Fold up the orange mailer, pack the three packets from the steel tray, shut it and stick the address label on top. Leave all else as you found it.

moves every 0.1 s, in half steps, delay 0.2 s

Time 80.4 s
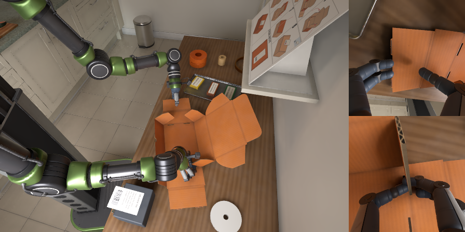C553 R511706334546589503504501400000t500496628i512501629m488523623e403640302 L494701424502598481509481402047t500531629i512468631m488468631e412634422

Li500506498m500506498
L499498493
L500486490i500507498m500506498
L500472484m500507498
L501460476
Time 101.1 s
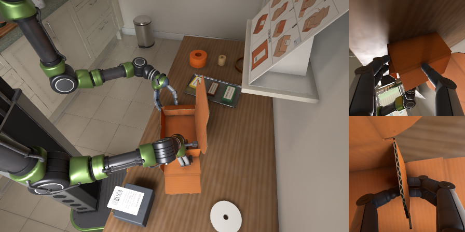C553 R508705347541591501498502400000t500493626i512507629m488508626e404639304 L485687409534563430590456504066t500539650i512457651m488454651e376640407

L511500494504504499500t500482492i500515494m500516496
L513500494504504499500t500493496i500506496m500509496
L513500494504504499500t500510500i500492499m500499498
L516500495504504499500t500523502i500481501m500491499
L516500495504504499500t500524502i500482501m500490499
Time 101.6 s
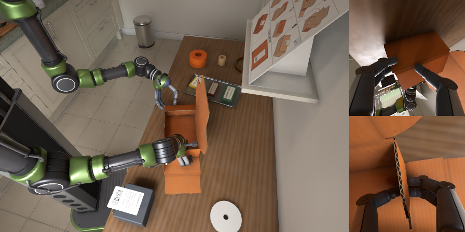C553 R508705347541591501498502400000t500493626i512507629m488508626e404639304 L486686408534565432589455501041t500525643i512472645m488462647e377640408

L512500496504504499500i500486501m500491500
Lt500505500i500489500m500494499
Li500492500
Li500493500m500499500
Li500497500
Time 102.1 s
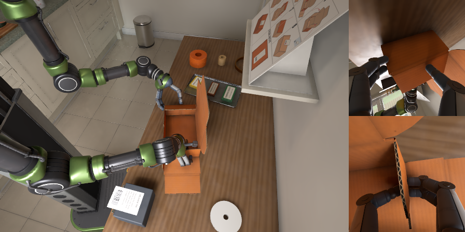C553 R508705347541591501497502400000t500493626i512507629m488508626e404639304 L488686408532566433589454497081t500549645i512453647m488450646e379640409

Li500499500m500502501
Li500501499m500503500
Li500502500m500504500
L506500498502504503500t500501500m500503500
L513500494506510508500i500502500
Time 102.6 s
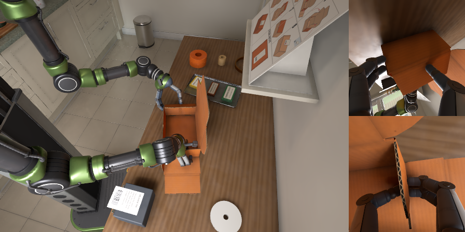C553 R508705347541591501497502400000t500493626i512507629m488508626e404639304 L488686408532566433589454497083t500549645i512449646m488449646e379640409

L518500491513518513500
L520502489516522513500t500501500m500503501
L517506486521524514500
L513512484524524514500t500501500
L510516484525520516500m500506500
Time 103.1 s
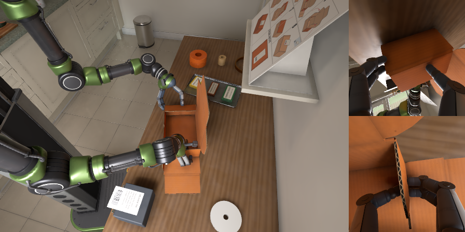C553 R508705347541591501497502400000t500493626i512507629m488508626e404639304 L490686406522573435591460486083t500550645i512451646m488448646e383640411

L509520485526514520500
L509524488527506522500m500506500
L509524493527500525500m500506501
L508526497528492526500
L508526501530484528500t500498501m500507501
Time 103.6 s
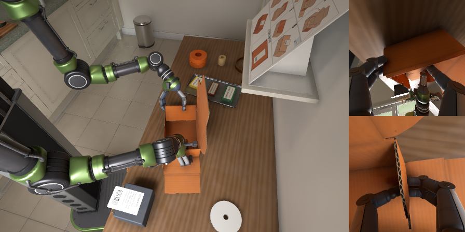C553 R508705347541591501497502400000t500493626i512507629m488508626e404639304 L491689404505585447592475470085t500552645i512451646m488449646e390640413

L508522504525482521500
L508516504t500497501m500507500
L507510502508492507500t500498500i500502500m500504500
Lt500495500i500505500
Lt500492500i500507501m500507501
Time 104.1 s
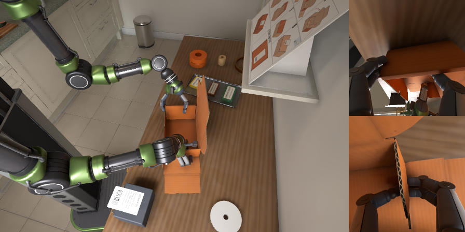C553 R508705347541591501497502400000t500493626i512507629m488508626e404639304 L492692404497592461597493475084t500551646i512451646m488448647e393639413

hold
Lt500496500i500503500m500507500
Lt500498500i500501500m500506500
L504508505503504500500t500499500i500500499m500505500
L506506511516526498500t500500501i500499500
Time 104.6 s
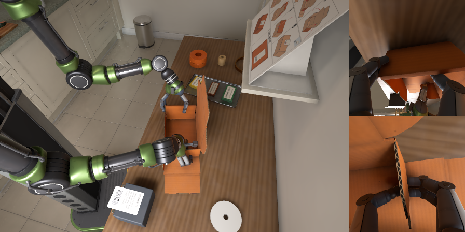C553 R508705347541591501497502400000t500493626i512507629m488508626e404639304 L492692404496593462597494475080t500548645i512455647m488447646e393639413

L510506515528548493500t500499500i500498500
L514506514531550491500t500499500
L516508510525542490500t500496500i500501500m500501500
L517508505521534491500t500494500i500506500m500507501
L515510503518530491500t500482498i500516499m500515500
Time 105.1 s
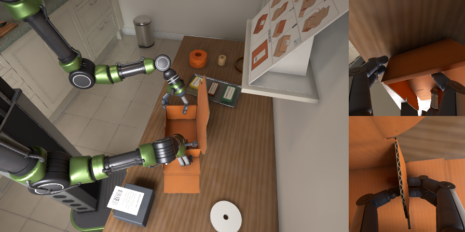C553 R508705347541591501497502400000t500493626i512507629m488508626e404639304 L493693406493597476588495453081t500549645i512453647m488448646e396639413

L514510502517528489500t500472495i500523496m500523498
L514510502515526490500t500477496i500517497m500518498
L513508500515526490500m500510499
L514508502517526492500t500495499i500501500m500501500
L512508503515528490500t500494499i500502500m500502500
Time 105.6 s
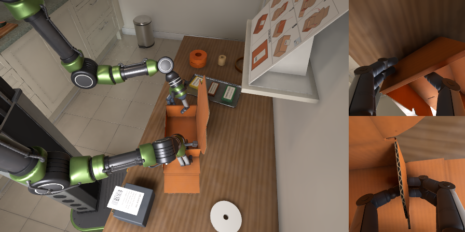C553 R508705347541591501497502400000t500493626i512507629m488507626e404639304 L496694407497599490576496435038t500527643i512475644m488470645e399638413

L514510502514530489500t500494499i500502500m500503500
L516510500513534487500t500491496i500505493m500507499
L516510500513536487500t500496497i500502493m500503499
R493534498 L516510500512536486500i500500495m500501500
L516508500512538486500t500501500i500496499m500498500
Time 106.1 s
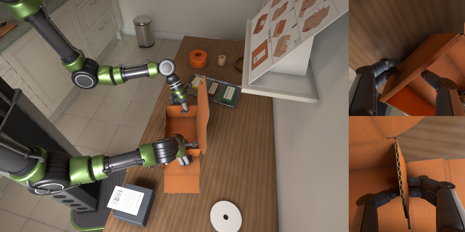C553 R508705347541591501497502400000t500493626i512507629m488507626e404639304 L498695406504600500559498420026t500521641i512480640m488475645e401638412

L517508499512538486500t500499500i500497500m500499500
L516508498512538486500t500501501i500497501m500499501
L515508496512538486500t500499500i500499500m500501500
L513508497510538484500t500500501m500499500
L513510497509540475500t500498500i500501500m500501500
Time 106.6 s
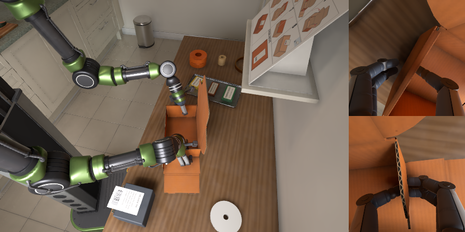C553 R508705347541591501497502400000t500493626i512507629m488507626e404639304 L501696406515599506535500406029t500521640i512476638m488474645e401638412

L512514499507540467500t500499500i500499500m500499500
L509516498505538458500t500498499i500501500m500501500
L506516501504532453500t500500499i500499500m500499500
L504512499502520458500t500499499i500501500m500501500
L503508500500510467500t500501500i500499500m500499500
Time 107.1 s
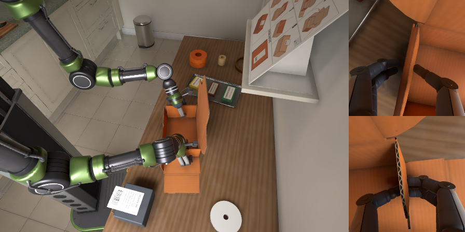C553 R508705347541591501497502400000t500493626i512507629m488507626e404639304 L504698406538593504508501400028t500521640i512477637m488474645e398639412

L503504500500504474500t500499500i500501500m500501500
L503502500501502479500t500496499i500502499m500502499
Lt500494495i500504496m500504497
L503502500t500495496
Lt500487484i500511488m500515483
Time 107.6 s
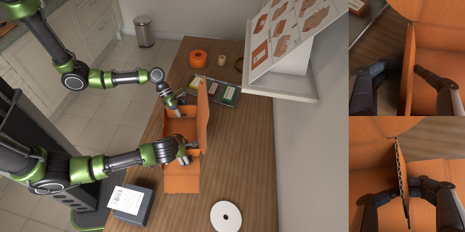C553 R508705347541591501497502400000t500493626i512507629m488507626e404639304 L505699405557582502501501400027t500520640i512478637m488475644e389640411

Lt500480479i500522488m500520479
Lt500479481i500524490m500521482
Lt500483490i500518496m500514492
Lt500485492m500512495
Lt500487494i500514496m500508496
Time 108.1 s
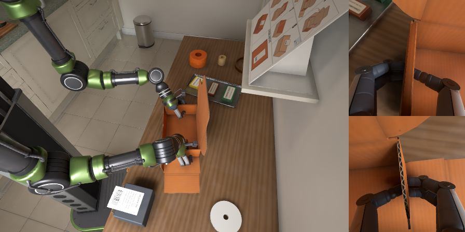C553 R508705347541591501497502400000t500493626i512507629m488507626e404639304 L505699406559581502502502400004t500510627i512490628m488489630e388640411

L500504497499502498500t500488493m500508496
L502508496498504494500t500486491i500515493m500509494
L502512496499504493500t500485490i500517492m500511494
L502512496t500484489i500518490m500512493
L502512496
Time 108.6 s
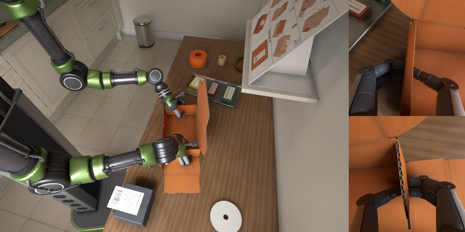C553 R508705347541591501497502400000t500493626i512507629m488508626e404639304 L505700406560580501501501400004t500510629i512490631m488489632e387640411

L502512496i500519489m500511493
L502516496
L502518496
L502518496500502503500
Li500519489m500510495
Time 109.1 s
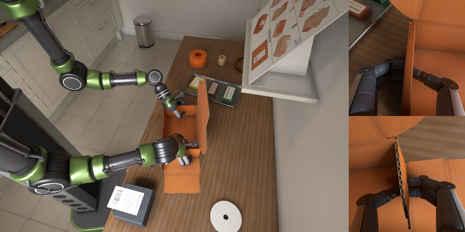C553 R508705347541591501497502400000t500493626i512507629m488508626e404639304 L505701406562578501501501400003t500510629i512490630m488490631e387640411

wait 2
L502526496t500486491m500509496
L502532496t500488493i500518490m500507497
L499538496i500514495m500509494
L499544496t500490494i500513496m500508495
Lt500490495m500507496
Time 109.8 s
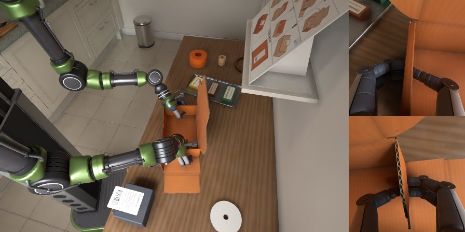C553 R508705347541591501497502400000t500493626i512507629m488508626e404639304 L505701406563578501500501400003t500510628i512490630m488490631e387640411

Lt500491496i500513496m500507497
Lt500492497i500512496
hold
hold
L500536497m500507498
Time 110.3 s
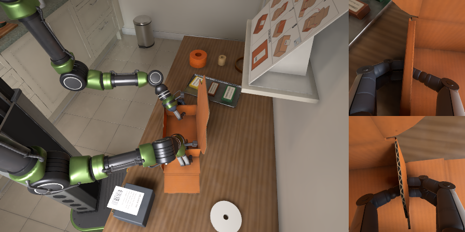C553 R508705347541591501497502400000t500493626i512507629m488507626e404639304 L505702406562579501500501400004t500510628i512489631m488489630e388640411

hold
Lt500493497
hold
hold
R493528498t500505498i500496498m500495500 L500526497t500496498i500506498m500503499
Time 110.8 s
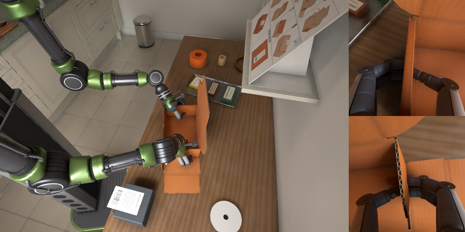C553 R508705347541591501497502400000t500493626i512507629m488507626e404639304 L505702406561579501500501400004t500510628i512489631m488489630e389640411

R493522498t500499500i500499500m500499500 L500518497t500499500i500501500m500501500
R493514498i500501500m500501500 L500508497t500501500i500499500m500499500
R493508498 L500500497
R493500498t500499500i500502500m500502501 L500490497t500502500i500499500m500499500
R493486498t500500499 L499478498500500497500t500501500i500500499
R490452497t500489501i500512500m500512503 L492448499499500508500t500510500i500490499m500491500
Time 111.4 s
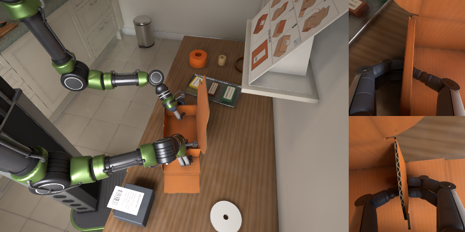C553 R508705347540592501498502400000t500491627i512508629m488508625e404640304 L505702406560580501500501400007t500511628i512487632m488487631e388640411

R488416497t500492502i500507501m500510504 L483418498499500521500t500506500i500495499m500495500
R479402493500500503500t500485502i500513501m500516503 L478398497500500533500t500512501i500490500m500490500
R474408487501502507500t500494502i500505501m500506502 L476396496501498537500t500504501i500497500m500497500
R470430475501502514500t500490501i500511500m500510501 L481418482499486537500t500509501i500491500m500492500
R466450466502504522500t500496501i500505500m500503501 L488442466496472534500t500504500i500496499m500497500
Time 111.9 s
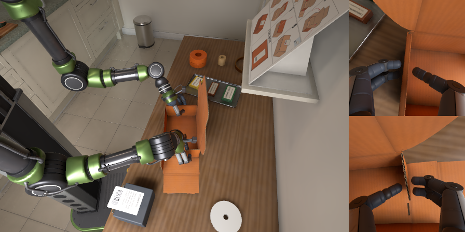C553 R506695347540592501497502400020t500481628i512518630m488519629e401640303 L503691405553585500499501400023t500520629i512480631m488480631e388640411

R459468458503504526500t500491501i500510501m500509501 L493466447495460532500t500509500i500491499m500491500
R456476454504504530500t500496500i500504500m500503500 L498480436494454531500t500503500i500497500m500497500
R452482452502504532500t500491505i500509505m500509505 L499486432492450529500t500508504i500492504m500491504
R453484450502504532500t500497500i500503500m500503500 L499494432491448527500t500503501i500497501m500496501
R452484452501502530500t500492509i500506508m500506508 L500516439491452525500t500508507i500493507m500492507
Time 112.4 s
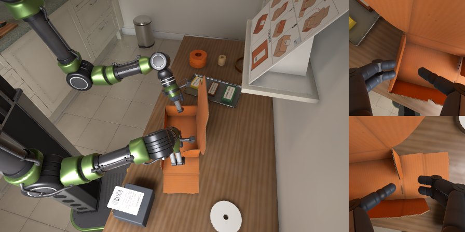C553 R498684340526597502495504400042t500470630i512529631m488530631e399640302 L500679398530595506518500402042t500530630i512471631m488471631e395639411

R453486453501498527500t500495506i500505506m500505506 L499542447493460521500t500505505m500495505
R450488456500490523500t500493511i500509512m500509512 L498570466496474514500
R445490457499482518500t500496504i500504505m500504505 L498590481
R442494459497472512500t500491506i500508506m500508506 L498602494
R443498463495464507500t500495503i500504503m500504503 L497604500
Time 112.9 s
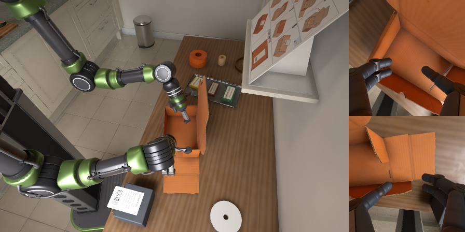C553 R488681330506600503494504400062t500460639i512539641m488539640e399640301 L500684386511599507548501412059t500538636i512463638m488463638e400638408

R448520467492460503500t500492503i500508503m500508503 L497588502
R462542474493458501500i500505501 L496566501
R483568485492466499500 L498538501
R506580495492476499500t500498500i500502500m500502500
R538562500492492499500i500502500 L498516501t500501501
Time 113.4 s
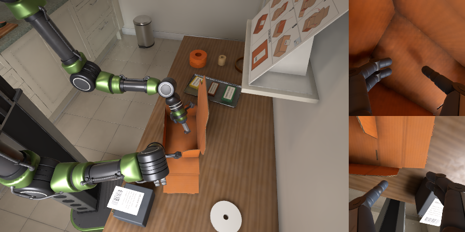C553 R477683322500600501518500402082t500450645i512549647m488549647e395640301 L500703385509599507550501413059t500539637i512463639m488462638e401638408

R561534500492510499500t500495500i500505500m500504500
R562510504492534499500m500505500 Lm500501502
R547500511492554499500t500496500 Lm500502502
R529496523493566498500t500493500i500505500m500506500 L497516502t500502502
R519494536493568498500t500493500i500505500 Lt500503502
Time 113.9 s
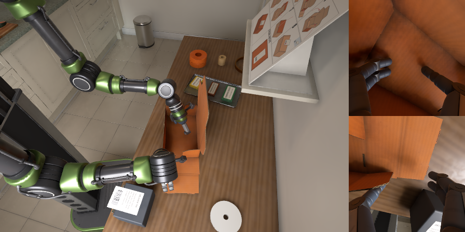C553 R484693321501600495521495402091t500445646i512554647m488553647e402640301 L500704385510599507550501413059t500537636i512463639m488461637e401638408

R513496558496554498500t500493500 Lm500503503
R511496578497534500500t500496499
R497498589
R477500590500506500500 Lt500503502
R451500577 Lt500504502
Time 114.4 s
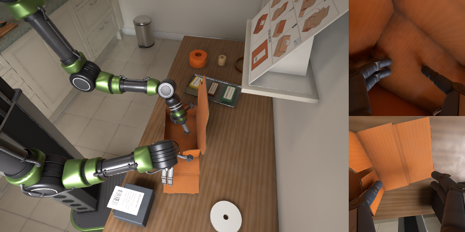C553 R489693330498599490481490402104t500438646i512559647m488559647e402640302 L500703385510599507550501413059t500538637i512463639m488461638e401638408

R436500561t500499500
R447500537t500501500 Lt500504501m500503502
R471500518 Lt500504501
Rt500501500 Lt500504501
hold
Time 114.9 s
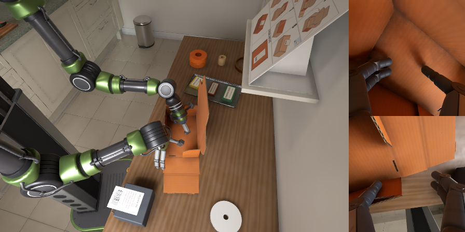C553 R480692345498599490478490403104t500438645i512559647m488559647e397640302 L500703385510599506550501413059t500538637i512463639m488462638e401638408

hold
R500502500 Lt500505501
R528502488
R559500471t500501500
R574492452t500505501i500498500m500498500 Lm500503503
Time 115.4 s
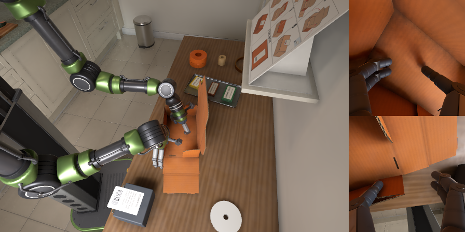C553 R479692345498600490477490403102t500440645i512559647m488559647e396640302 L500703385510599507549501413059t500538637i512463639m488462638e401638408

R569478443t500511502i500494501m500494501
R559452461t500520501i500485501m500485501
R550430486502500499500t500523499i500482500m500482500
R537434489509496498500t500527496i500478499m500478499
R525454473516494498500t500494499i500502499m500501499
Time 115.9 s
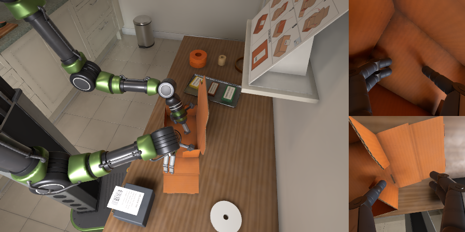C553 R491689337498600491478490403086t500450647i512553648m488553648e406639304 L500703385509599507550501413059t500539637i512463639m488463638e401638408

R517480451522492495500i500507499m500507499 Lt500504502
R512498437525490496500t500488500i500506499m500506499
R506510434525488496500t500497498i500500498m500500498 Lm500502503
R506518437522488495500t500504495i500496496m500496495 Lm500502502
R505526442519488498500t500503497i500498499m500498499 Lt500505501m500502502
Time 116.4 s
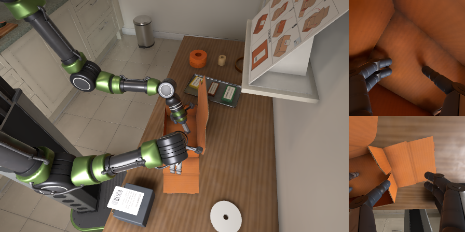C553 R497681331500600502482502402073t500455646i512545647m488545647e409639302 L500703385509599507550501413059t500539637i512463639m488463638e402638408

R506530447514490499500t500507499i500494499m500495499
R506534452510490500500t500502496i500497495m500497495
R505538455507488499500t500503493i500492487m500492487
R505542458507488499500t500502493i500495489m500497492
R505548461506488501500t500503493m500497493
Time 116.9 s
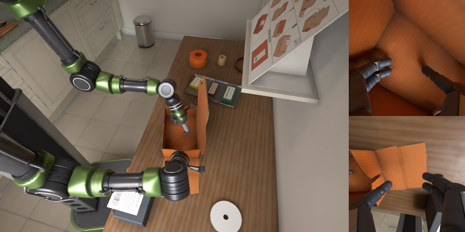C553 R498686319501599515490515402060t500461642i512538643m488538643e410639299 L500703385510599507550501413059t500539637i512463639m488462638e401638408

R504566466504492499500t500504493i500497496m500496496
R504580476503494500500t500505495i500497498 Lm500501502
R502566486t500502500i500499500m500499500
R501538494500498500500t500508497i500494498m500495498 Lm500501502
Rt500502499i500498499m500498499 Lm500501502
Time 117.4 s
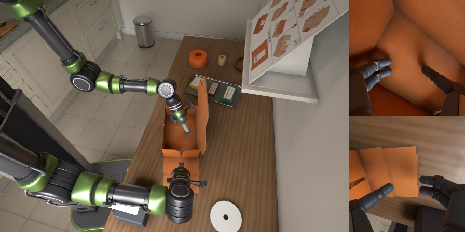C553 R499697312500598519498519402047t500466630i512531631m488531631e413638297 L500703385510599507550501413059t500539637i512463639m488462638e401638408

Rt500506497i500495498m500494498 Lm500501502
Rt500498501i500502501m500502501 Lm500501501
Rt500498501i500502501m500502501
Rt500497501
Lt500506501
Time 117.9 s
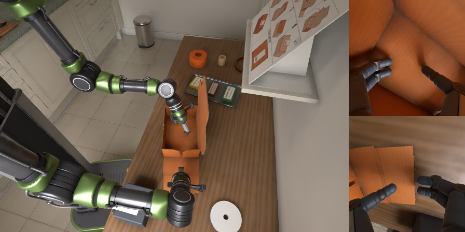C553 R498702311500598519498519402039t500471629i512528630m488528630e414638297 L500703385510599507549501413059t500538637i512463639m488462638e401638408

R503502500
R506502501
hold
Lt500506501m500501502
hold
hold
